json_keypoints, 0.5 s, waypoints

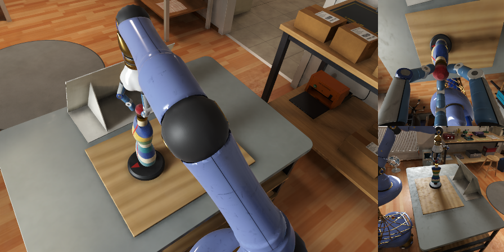R 539 -115 295, 0 0 -100, -83 -56 1, 28, tips 0 -22 146, 19 11 146, -20 11 146. Base. Camera 115 278 861, 37 -56 -74, -79 -61 6
{"arm": {"points": [539.8, -114.8, 415.0, 559.3, -101.6, 294.8, 519.5, -128.8, 295.1], "thumb": [0.0, -22.2, 145.9], "index": [18.8, 10.9, 145.7], "middle": [-19.7, 10.6, 145.8]}, "base": [0.0, 0.0, 0.000]}

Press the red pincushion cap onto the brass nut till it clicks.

{"arm": {"points": [540.1, -114.8, 409.5, 553.4, -105.9, 289.4, 526.0, -124.5, 289.6], "thumb": [0.0, -8.7, 139.9], "index": [1.4, 0.4, 136.2], "middle": [-2.2, 0.6, 136.3]}, "base": [0.1, 0.2, 0.000]}
